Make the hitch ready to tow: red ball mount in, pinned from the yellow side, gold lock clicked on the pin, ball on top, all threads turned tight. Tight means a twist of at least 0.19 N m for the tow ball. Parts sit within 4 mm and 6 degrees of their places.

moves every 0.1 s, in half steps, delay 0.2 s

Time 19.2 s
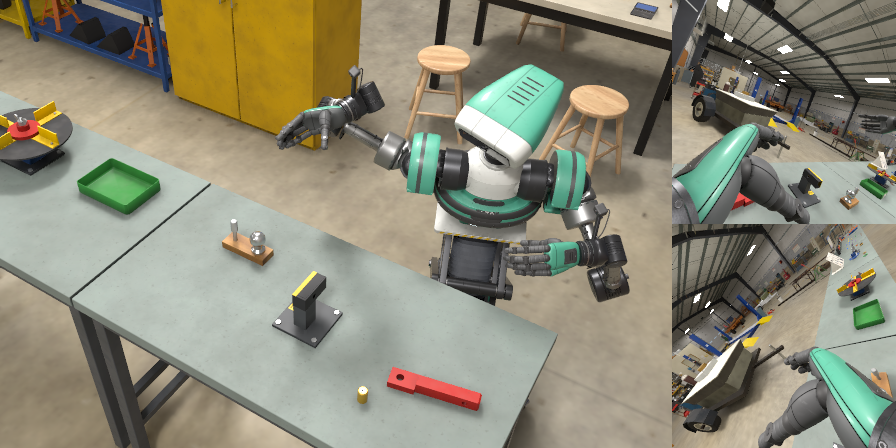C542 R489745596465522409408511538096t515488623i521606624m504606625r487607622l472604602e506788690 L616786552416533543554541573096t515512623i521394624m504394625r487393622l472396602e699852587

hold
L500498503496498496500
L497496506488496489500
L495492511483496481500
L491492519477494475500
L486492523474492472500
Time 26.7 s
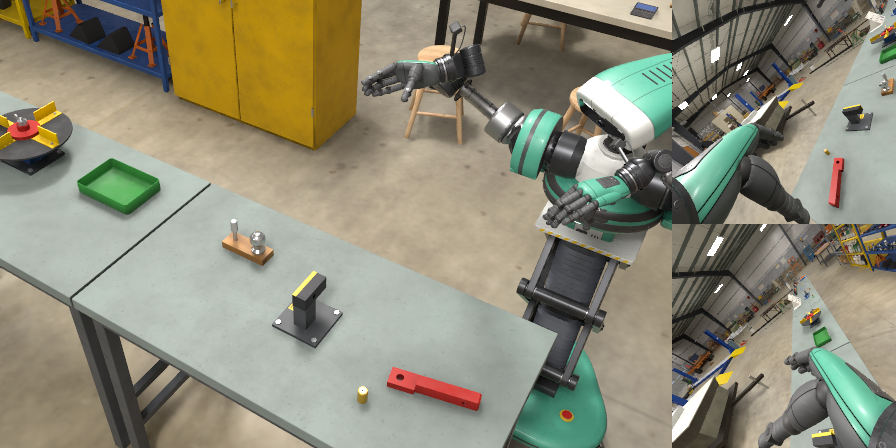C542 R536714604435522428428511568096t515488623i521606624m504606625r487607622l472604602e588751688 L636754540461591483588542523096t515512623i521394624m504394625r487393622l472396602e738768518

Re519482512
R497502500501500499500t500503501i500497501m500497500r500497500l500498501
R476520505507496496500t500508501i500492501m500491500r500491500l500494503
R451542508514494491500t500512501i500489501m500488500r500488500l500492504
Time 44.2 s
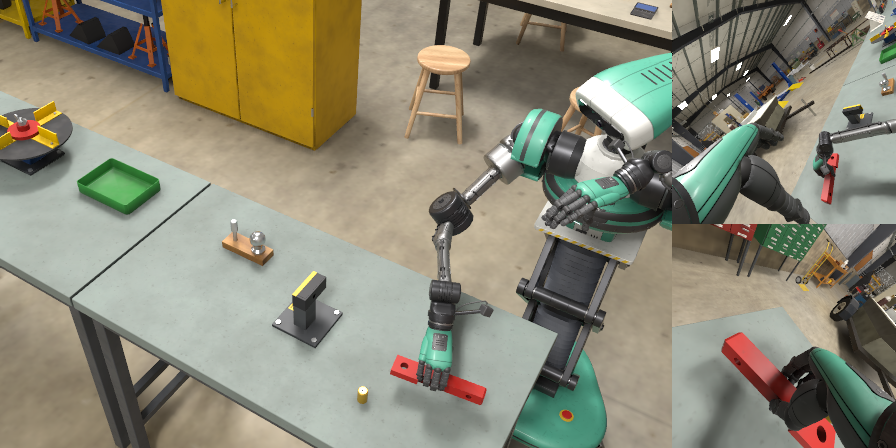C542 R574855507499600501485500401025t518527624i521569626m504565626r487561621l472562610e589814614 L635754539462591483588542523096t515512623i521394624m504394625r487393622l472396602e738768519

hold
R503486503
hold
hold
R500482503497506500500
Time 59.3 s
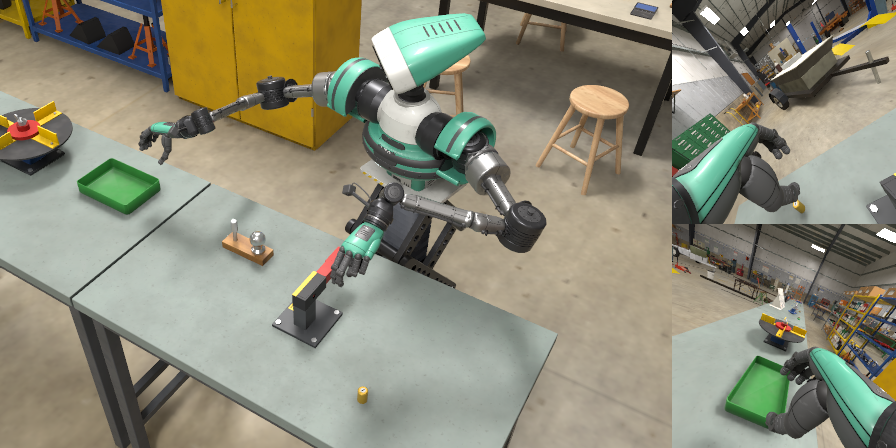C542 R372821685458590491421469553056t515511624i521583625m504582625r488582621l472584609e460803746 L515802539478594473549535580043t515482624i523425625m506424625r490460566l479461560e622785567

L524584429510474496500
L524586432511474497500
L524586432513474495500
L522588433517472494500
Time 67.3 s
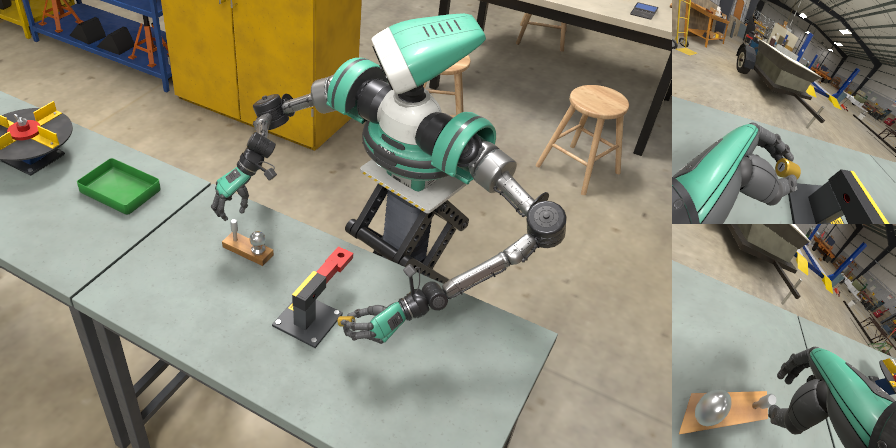C542 R437837637500600500412500452039t515520624i524573625m506574625r490540567l478539560e459812732 L517840543415536539541500591018t515471624i524439625m507437625r490457556l478458551e640791576

L474512542516512532500
L473512537516512529500e473548499
L475512529513510524500t503481494
L482510519509506517500
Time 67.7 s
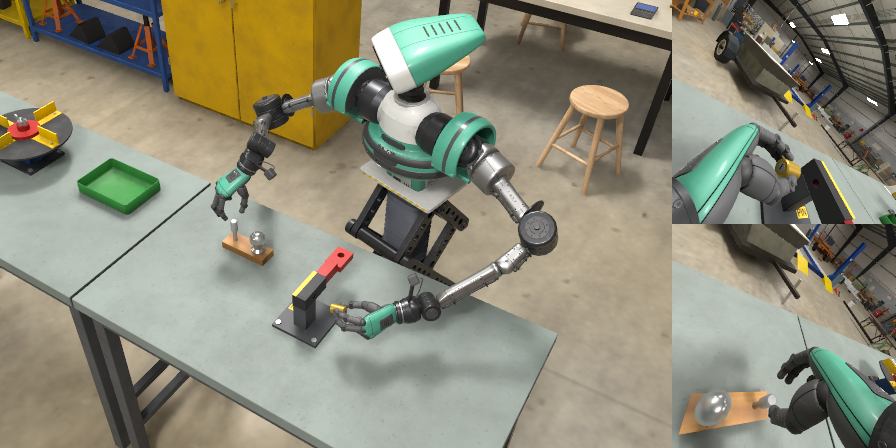C542 R437836637500600500412500452039t515520624i524573625m506574625r490540567l478539560e459811732 L512841552414511549550500587018t515471624i524439625m507437625r490457556l478458551e635799575

L488506510506504511500
R500500500 L492504506503502506500
hold
hold
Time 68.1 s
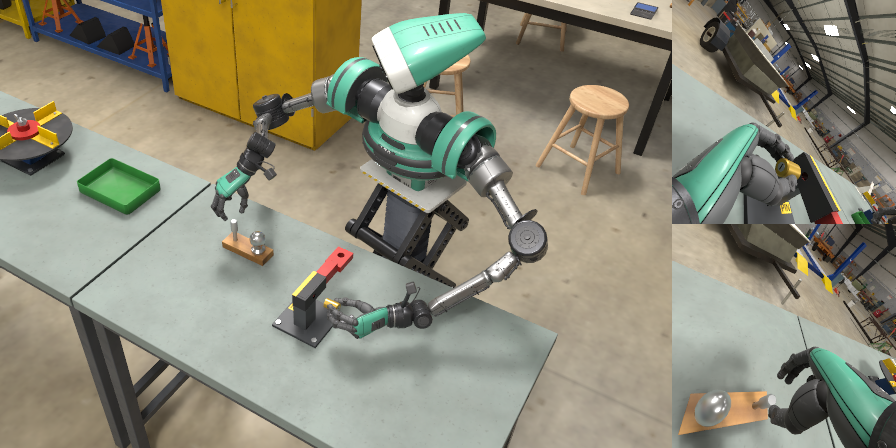C542 R437837637500600500412500452039t515520624i524573625m506574625r490540567l478539560e459811732 L509843555415500553553500585018t515471624i524439625m507437625r490457556l478458551e631804575

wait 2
R502516507501500499500
R500532511
R500542511
R500542506499500499500 L500498503
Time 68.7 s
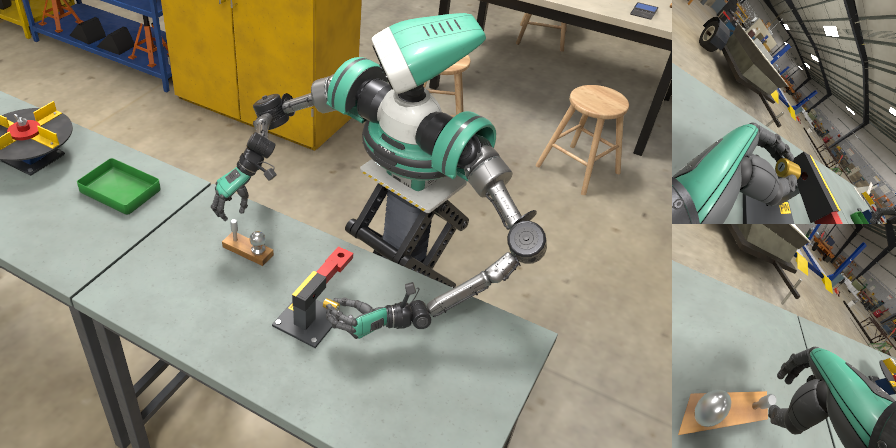C542 R437839638500600500412500452039t515520624i524573625m506574625r490540567l478539560e460812733 L509843555415500553553500585018t515471624i524439625m507437625r490457556l478458551e631804575

R501538501
R501532501
R501520501 L501498499501500501500
R500514500
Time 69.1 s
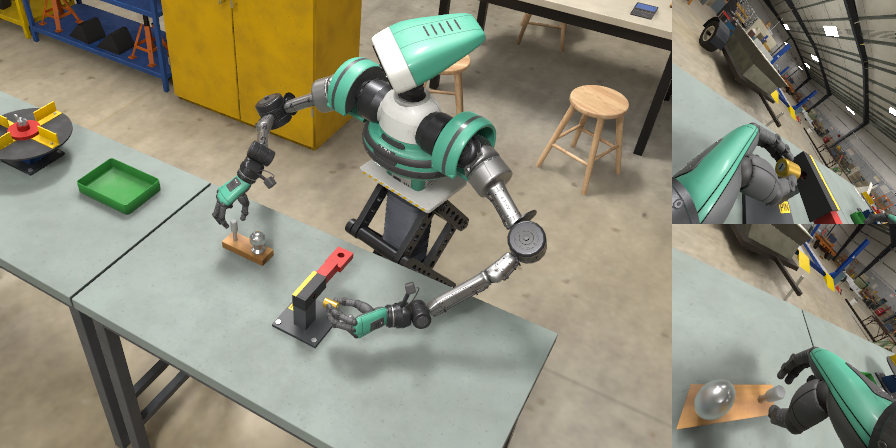C542 R437847639501600500412501452039t515520624i524573625m506574625r490540567l478539560e462814735 L509843555415500553553500585018t515471624i524439625m507437625r490457556l478458551e631804575

L500500500t504481494
R500502500 L499500501
hold
hold
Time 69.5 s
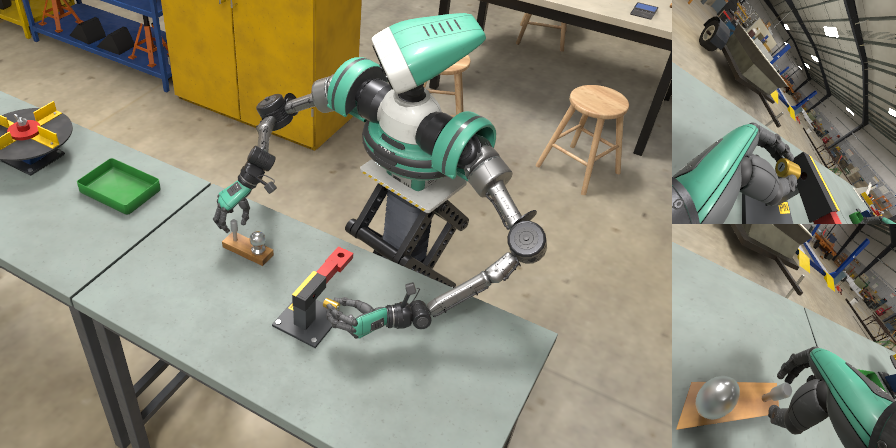C542 R437850639501600500412501452039t515520624i524573625m506574625r490540567l478539560e462814736 L509843555415499553553500585018t516471624i524439625m507437625r490457556l478458551e631805575

hold
R500500500t500505500i500495500m500495500
R500504500
Ri500495500m500495500
Rt500504500i500494500m500494500
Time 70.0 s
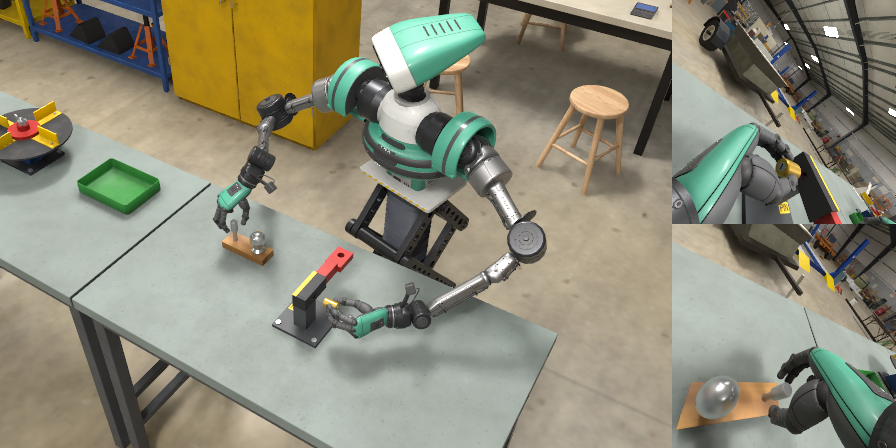C542 R437850639501600500412501452035t515522624i524571626m506572626r490540567l478539560e462814736 L509843555415499553553500585018t516471624i524439626m507437625r490457556l478458551e631805575

Rt500504500i500495500m500495500
Ri500494500m500494500
Rt500504500i500494500m500494500
Rt500504500i500494500m500494500
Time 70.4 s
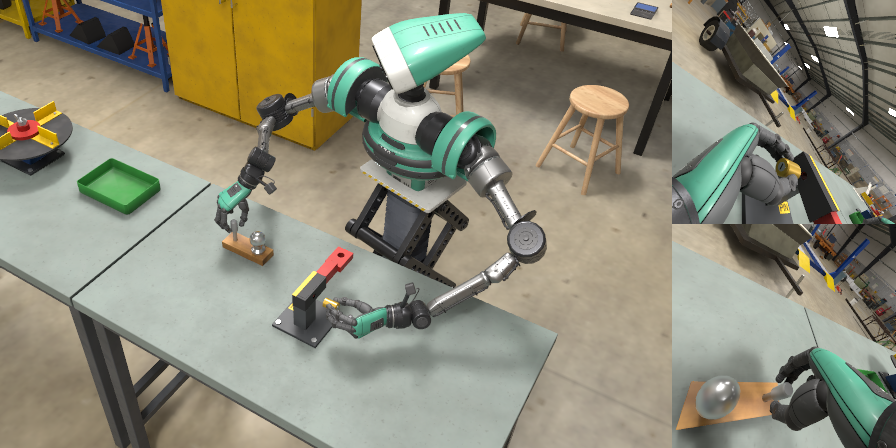C542 R437850639501600500412501452023t515527624i524565626m506565626r490540567l478539560e462814736 L509843555415499553553500585018t516471624i524439626m507437625r490457556l478458551e631805575

Rt500504500i500494500m500494500
Rt499499500i500494500m500499500
Rt500505499i499497499m500497499r500500499
Rt501512497i499496498m500495497r500500497l501500498
